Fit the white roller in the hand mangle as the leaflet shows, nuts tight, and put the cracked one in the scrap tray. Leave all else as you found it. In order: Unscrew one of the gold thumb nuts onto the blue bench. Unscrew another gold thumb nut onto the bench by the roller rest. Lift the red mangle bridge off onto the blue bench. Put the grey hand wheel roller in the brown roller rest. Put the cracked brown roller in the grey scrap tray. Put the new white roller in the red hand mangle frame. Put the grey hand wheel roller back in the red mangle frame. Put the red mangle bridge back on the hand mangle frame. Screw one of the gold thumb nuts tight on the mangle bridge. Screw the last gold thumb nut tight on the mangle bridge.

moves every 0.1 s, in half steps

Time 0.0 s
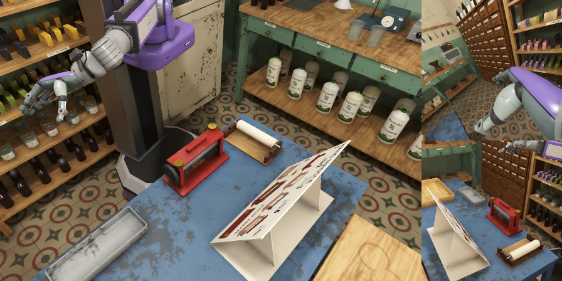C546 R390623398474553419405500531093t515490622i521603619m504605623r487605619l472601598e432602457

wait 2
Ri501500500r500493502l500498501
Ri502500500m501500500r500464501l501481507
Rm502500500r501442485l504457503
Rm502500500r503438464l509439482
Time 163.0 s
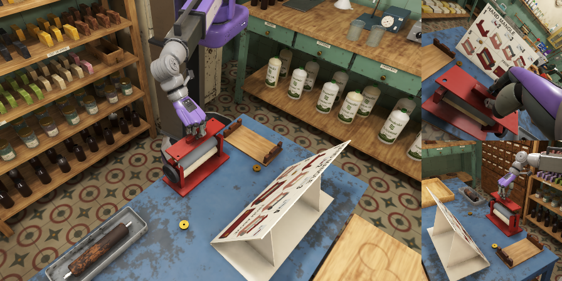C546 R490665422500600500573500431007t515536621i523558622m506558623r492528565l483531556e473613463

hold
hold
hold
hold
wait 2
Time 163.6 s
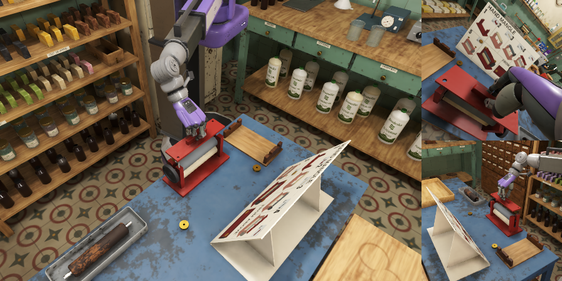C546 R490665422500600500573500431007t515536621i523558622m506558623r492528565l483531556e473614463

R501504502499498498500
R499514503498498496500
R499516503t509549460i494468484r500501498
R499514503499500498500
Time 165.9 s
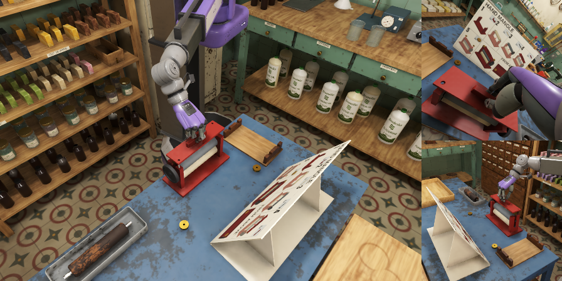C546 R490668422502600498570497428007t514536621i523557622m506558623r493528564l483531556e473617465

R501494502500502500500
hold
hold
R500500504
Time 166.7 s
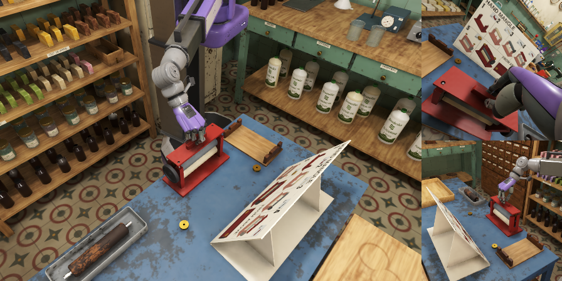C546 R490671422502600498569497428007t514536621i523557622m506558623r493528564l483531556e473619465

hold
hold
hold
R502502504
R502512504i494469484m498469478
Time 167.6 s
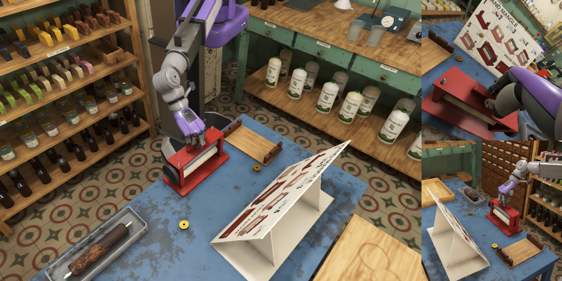C546 R490675422502600498569497428007t514536621i524557622m506558623r493528564l483531556e473623465

hold
R501500502t505530485i497484494m499483491
Rt500499500i500499500m500499500r500500499
R501498502i500501500m500501500r500500499
Rr499500500
Rt500500499i500501500m500501499r499500500
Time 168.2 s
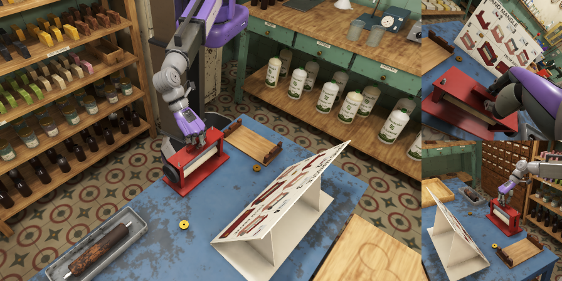C546 R490675422502600498569497428012t514533622i524559622m506561623r493528564l483531556e473623465

Rr500500499
Rt500496499i500504500m500504499r500500501l500500501
R501496502t501493500i499509501m500509500r500501505l500500505
R501480502t501491501i499511500m500511500r499501506l500499507
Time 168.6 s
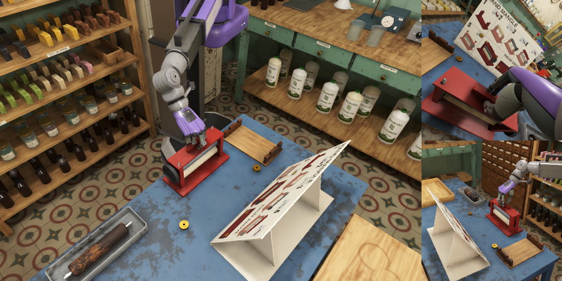C546 R490675423502600498569497428022t514529621i524565623m506567623r492529567l483530559e473623465

R501458502500502500500t501491501i500511500m500511500r499503507l500501507
R508430503500508500500i500506500m500506500r499502507l500501505
R523420502500512500500t500497500m500501500r500502507l500501503
R560464501501510502500l500501502
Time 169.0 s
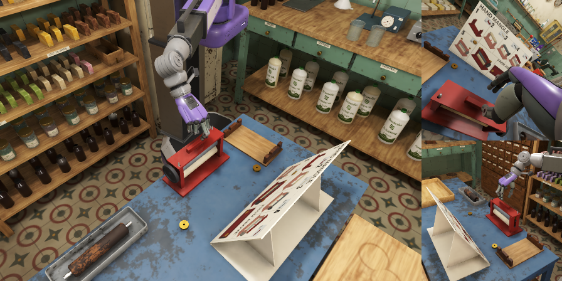C546 R493661423502600498565497424037t515522622i523573623m506574623r492531576l482531565e476612467

R596526497504506503500r500500503l500501506
R616558497504506503500
R617564496
R614564498501504502500
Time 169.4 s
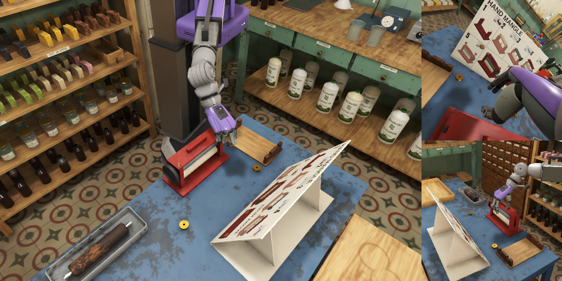C546 R517673422500600500562501422037t515522621i523573623m506573623r491531578l482532570e496619466

R616566497501504502500
R612564499503504501500
R603562498503504501500
R583560499501506502500
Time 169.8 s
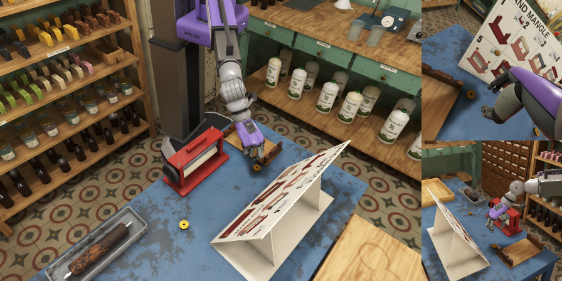C546 R539687421498600503559504420037t515522621i523573623m506573623r491531579l482532570e516630465

R557554500500508500500
R529542502500508500500
R512528501500508500500
R503516501
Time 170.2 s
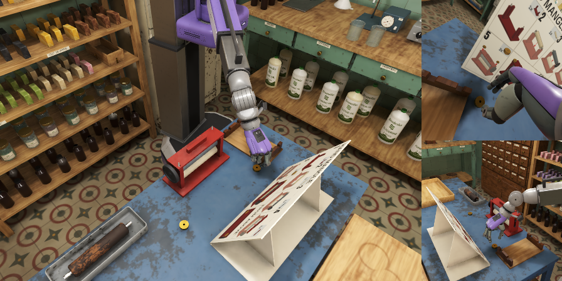C546 R545696421498600503554504416037t515522621i523573623m506573623r491531579l482532570e525638465

hold
R498500501
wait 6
R498498501
hold
hold
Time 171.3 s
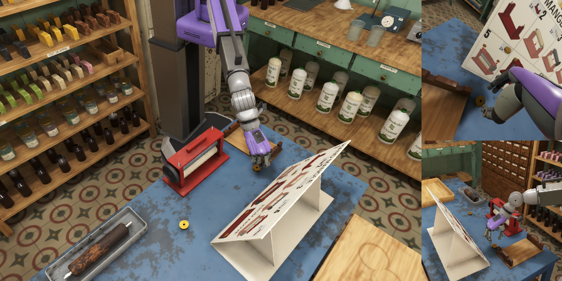C546 R545696421498600503554504416037t515522621i523573623m506573623r491531579l482532570e524639465

hold
R501514502t500498501i500502500m500502501
R501530502
R500540500t500499500m500502500
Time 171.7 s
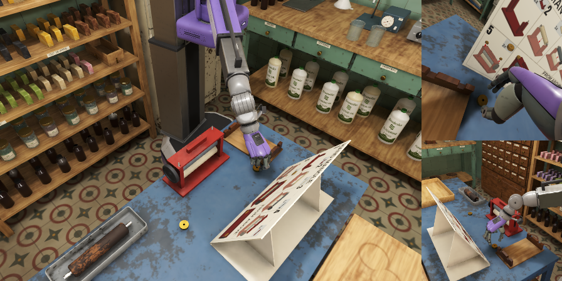C546 R545701421498600503554504416040t515520622i523575623m506575623r491531579l482532570e524642465

R498540501
R499532503
R499522503
R501512502
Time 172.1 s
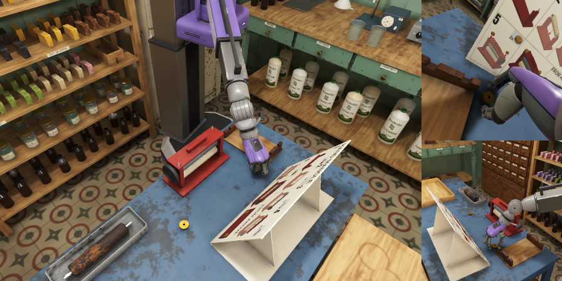C546 R545707422498600503554504416040t515520622i523575623m506576623r491531579l482532570e524648465

R500504500
hold
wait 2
Rt500503500i500494500m500497500
Rt500505500i500492500m500495500
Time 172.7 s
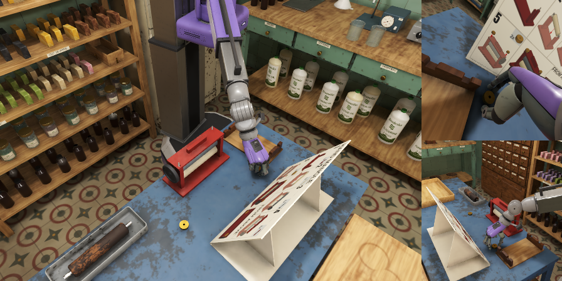C546 R545708421498600503554504416039t515521622i523574623m506575623r491531579l482532570e524649465

Ri500492500
Rt500504500i500492499m500495500
Rt500503500i500493499m500495500
Rt500503500m500495500
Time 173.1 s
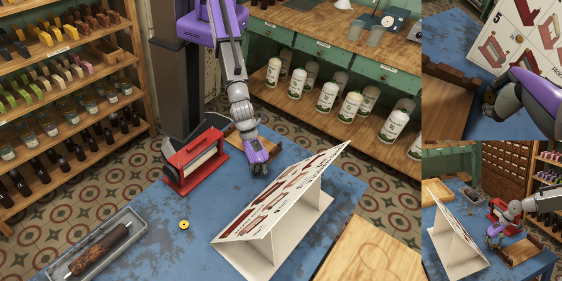C546 R545707421498600503554504416027t515525622i524565623m506569623r491531579l482532570e524649465

Rt500499500i500500501m500495500
Rm500495500
Rm500495500
Rt501504500i500497500m500499500
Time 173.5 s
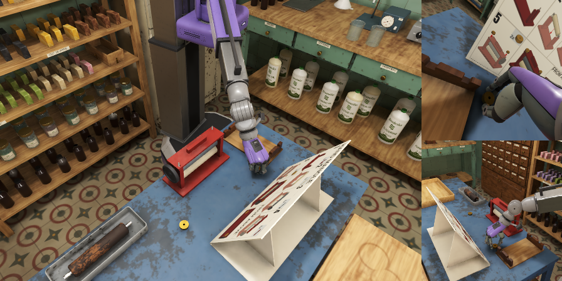C546 R545707421498600503554504416026t515523622i524565623m506563623r491531579l482532570e524649465

Rt501510498i499495499m500498499r500500497l500500499
Rr500499496l501499496
R501490502i499496499m500497498r500499496
R501472502499496498500t501509498i499494499m500496498r500499496l502499496
R497442504499482498500t501510497i499493499m499495498r500499496l501500496
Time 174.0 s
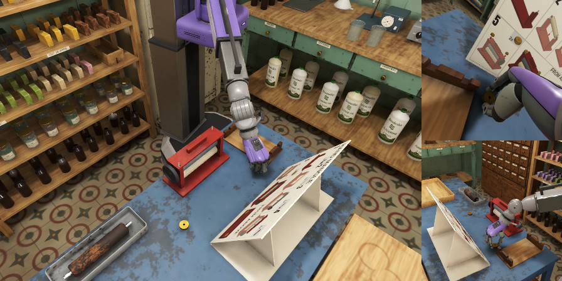C546 R545705422498600503555504417023t515526622i523565623m507564623r492530575l483531566e524647465

R490414507500462500500r500499496l501500496
R468404517500444500500t501511497r500499496l501499496
R440408532500428500500t501513496i499493498m500495498r500499496l501500496
R419412544500418500500t501515496m500494498r500499496
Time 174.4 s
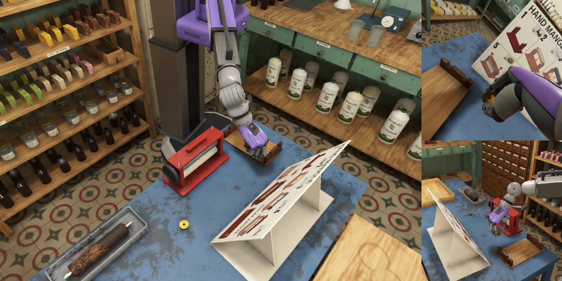C546 R538687425497600501582503443023t515526622i523564623m506563622r492529570l484530560e513631462

R411416550502414499500i499492498r500499496l500500498
R407418552502414499500r500499496l500500498
R406418550503414501500r500500496
R410424549503414501500i499491498l500501499
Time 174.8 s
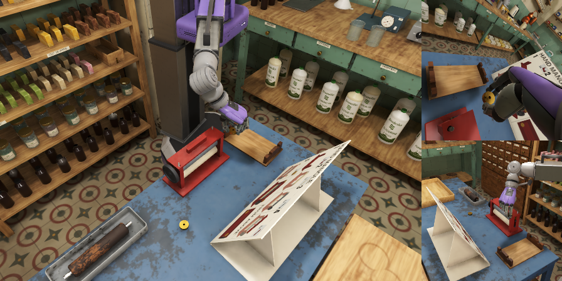C546 R519669436497600498600503502022t515526622i524564623m506564623r492528567l484530557e495616457

R414436547503414501500
R431468537503422501500m500493497r500500497
R454508524504434503500
R477532513504452503500
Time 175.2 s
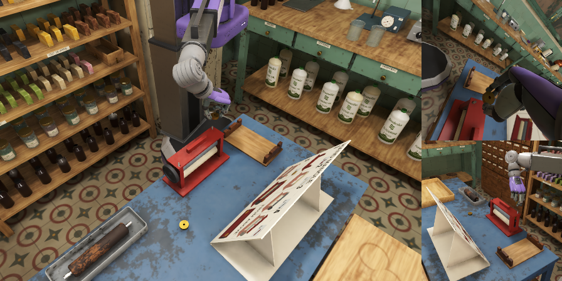C546 R504662443498600496583504555022t514526622i524564623m506563622r492528565l483531556e488611451

R492534506503472501500
R499524503503486501500
Rt501512497i499493499m500495498r500501498
R501502502501498502500t501510498i499494499m500496499
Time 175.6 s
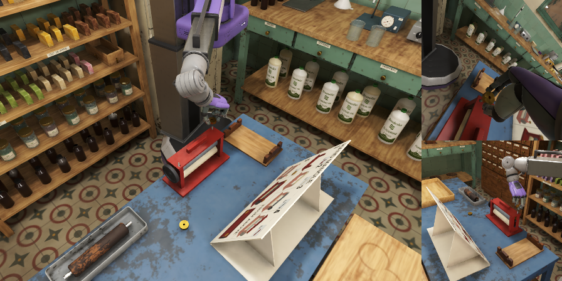C546 R503668444498600497575503566022t514526622i524564623m506563622r492528564l483531556e489615449

hold
Rt501510497
R500498500t501511497
hold
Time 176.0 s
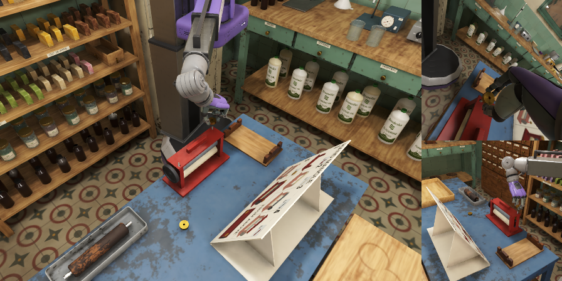C546 R503668444497600498575504567023t514526622i524563623m506563623r492529564l483531556e489616449

hold
hold
hold
R502506504500492500500
R504514505500486500500
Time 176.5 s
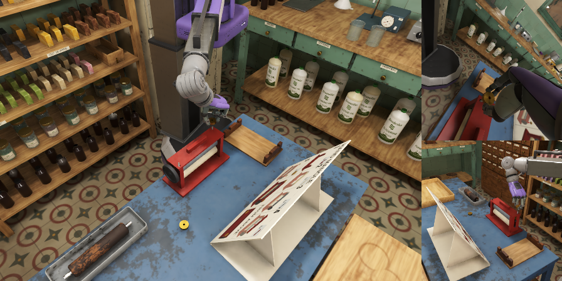C546 R503669444497600498573504568023t514526622i524563623m506563623r492529564l483531556e490616448

R504518505500486500500
R502516504500488500500
R501514502
R501508502
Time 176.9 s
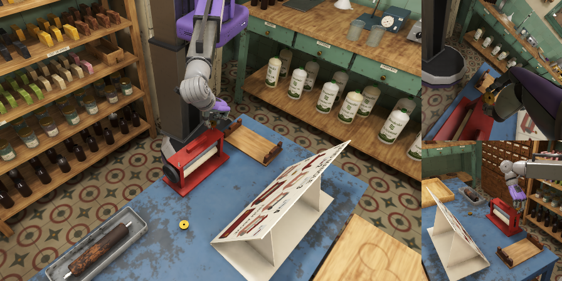C546 R504672444498600497567503574023t514526622i524563623m506563623r492529564l483531556e491619447

R501504502
hold
hold
hold
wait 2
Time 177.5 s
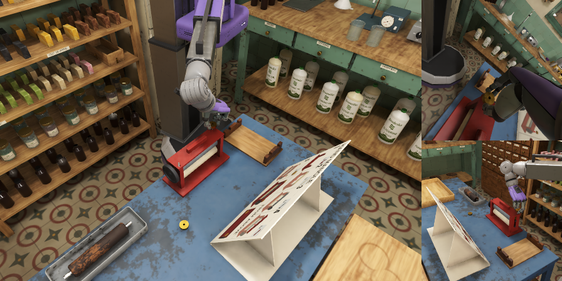C546 R503673444498600497567504574023t514526622i524563623m506563623r492529564l483531556e491620448

R503498501t503511497m500496498
hold
hold
hold
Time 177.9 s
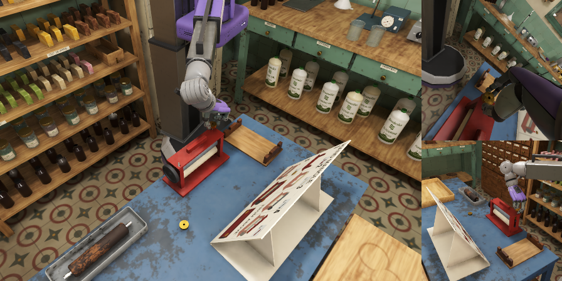C546 R504673444498600497567504574023t515525622i524563623m506563622r492529564l483531556e492620447

R501502502500502500500
R501506502500504500500
R501508502500506500500
R501508502500510500500
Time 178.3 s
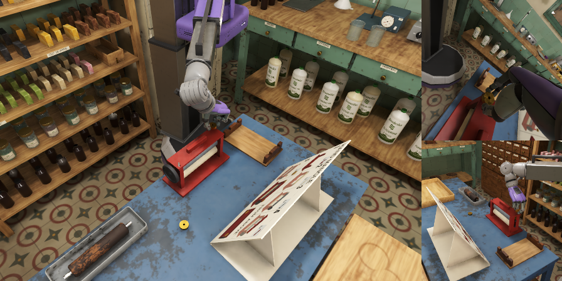C546 R504675444498600498570503571023t515525622i524563623m506563622r492529564l483531556e491621448

R501504502500516500500t500512497m500498499
R501500502500524500500t500514496m500497499
R503500501500540500500t501515496i498494499m500496499
R503502501500560500500t503517495i498493498m500495498
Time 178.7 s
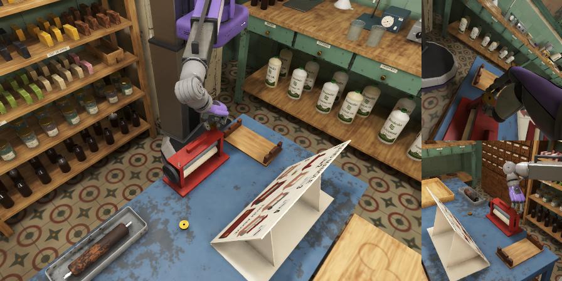C546 R504675444497600499585504553022t513525622i524563623m506563622r492529564l483531556e488621451

R502500499498582501500
R502500499497600499500t503516495
R502500499499608498500
R499500498499608498500
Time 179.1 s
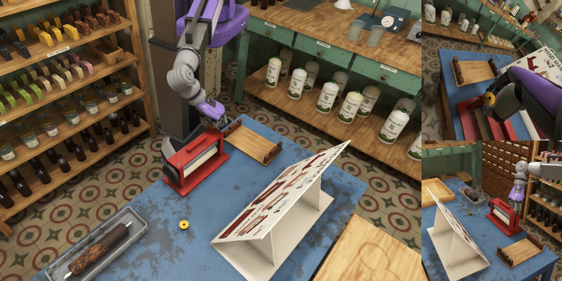C546 R504675444497600501599504483022t514526622i523563623m506563622r492529564l483531556e482621466

R499500498498610501500
R499500498498610501500
R499500498498608501500
R498500501498610501500
